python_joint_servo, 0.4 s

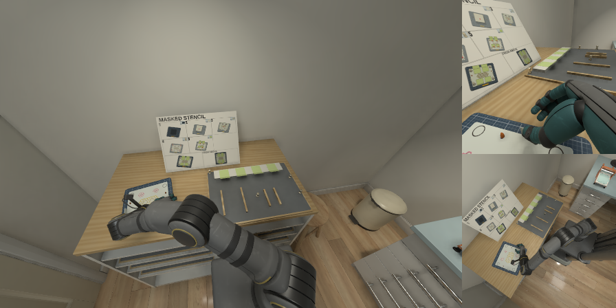R joints -56 55 13 73 112 -84 12, 443 365 50, 75 10 -66, 14 -99 1, 20, tips 13 23 104, 17 56 106, 3 55 105. Torso joints 581. Base. Camera 21 146 660, 73 -13 -68, -17 -99 0
arm.servo_j([-0.972, 0.962, 0.220, 1.280, 1.960, -1.464, 0.210])
arm.gripper.move(0.020)
arm.move_thumb(0.013, 0.023, 0.104)
arm.move_index(0.017, 0.056, 0.106)
arm.move_middle(0.003, 0.055, 0.105)
torso.move(0.581)
base.move(0.000, 0.000, 0.000)

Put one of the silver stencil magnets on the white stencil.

arm.servo_j([-0.973, 0.901, 0.234, 1.313, 1.972, -1.492, 0.194])
arm.gripper.move(0.021)
